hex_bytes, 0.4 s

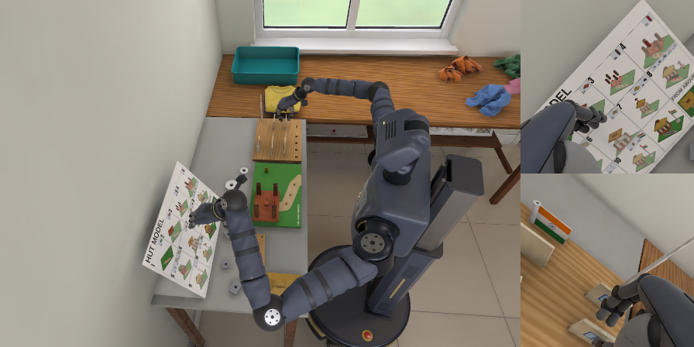R 87 1117 1290, 0 100 0, -100 0 8, 20, tips 15 29 124, 24 64 125, 7 64 125, -10 41 66, -22 39 59. L -194 944 572, 0 100 0, 94 0 -33, 96, tips 15 12 123, 21 -106 124, 4 -106 125, -13 -107 122, -28 -104 102. Base. Camera 1187, -3 77 64, 100 4 0

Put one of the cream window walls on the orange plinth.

800800800800800800F218018478018007BB8017FD7AD801800800800800800800800800800800800800000800800800800800800800800800800800800800800800800800800
